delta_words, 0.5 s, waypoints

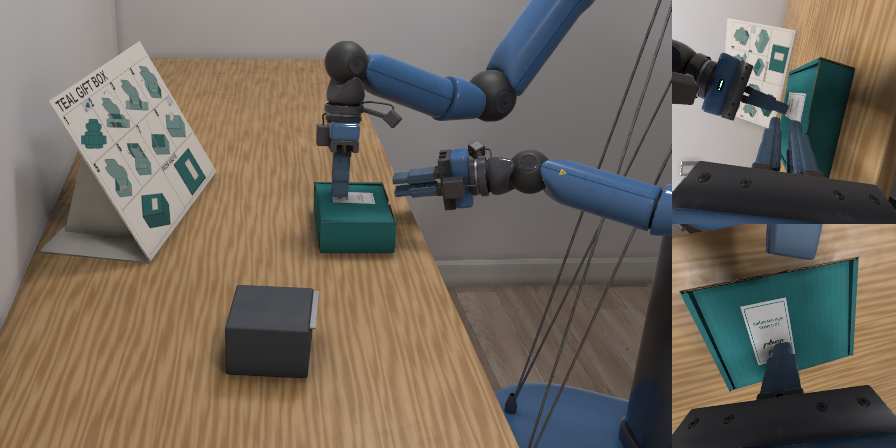R 30 616 1515, -1 98 -20, 8 -20 -98, 0. L 138 597 1503, -96 22 19, 22 97 2, 13. Base. Camera 1492, 2 41 91, 100 -4 0

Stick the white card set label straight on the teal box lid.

R right 24 down 3 away 2 tipaway 0 L right 12 up 41 near 49 tipaway 0 B500500500
